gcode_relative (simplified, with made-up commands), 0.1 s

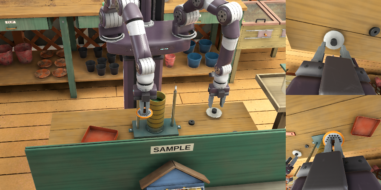R 509 -70 220, 1 0 -100, -1 -100 0, 12. L 319 331 63, 1 0 -100, 1 -100 0, 50. Base. Camera 1605 -217 1168, -78 10 -62, 11 99 2

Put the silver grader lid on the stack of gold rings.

T1 G91 G1 X-16.7 Y11.2 Z9.5 A0.2 B-0.1 C0.5 S6.3
